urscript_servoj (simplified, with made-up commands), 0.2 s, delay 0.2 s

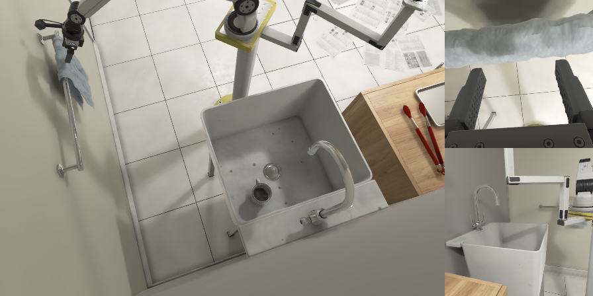R joints 53 50 73 12 22 -18, 523 -529 1017, 40 -41 -82, -71 -70 0, 66. Camera 918 296 1943, -32 -13 -94, -45 89 3
servoj([0.9308, 0.8807, 1.2804, 0.2143, 0.3845, -0.3071])
rq_move(8)

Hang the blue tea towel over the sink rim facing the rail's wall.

servoj([0.9602, 0.9613, 1.1896, 0.2599, 0.4019, -0.3869])
